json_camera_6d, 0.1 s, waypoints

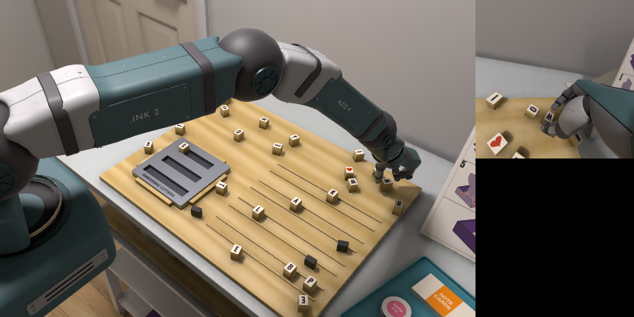R 348 45 1089, -11 58 81, 98 -6 18, 18, tips 15 24 125, 15 70 125, 6 44 74. Base. Camera 1627, -1 -74 -68
{"arm": {"position": [0.348, 0.045, 1.089], "rotation": [-0.152, -0.815, 0.559, 0.982, -0.063, 0.176], "gripper": 0.018, "thumb": [0.015, 0.024, 0.125], "index": [0.015, 0.070, 0.125], "middle": [0.006, 0.044, 0.074]}, "base": [0.000, 0.000, 0.000]}

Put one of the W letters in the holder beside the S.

{"arm": {"position": [0.348, 0.053, 1.097], "rotation": [-0.160, -0.812, 0.561, 0.980, -0.064, 0.187], "gripper": 0.019, "thumb": [0.015, 0.024, 0.125], "index": [0.015, 0.070, 0.125], "middle": [0.006, 0.044, 0.074]}, "base": [0.000, 0.000, -0.001]}
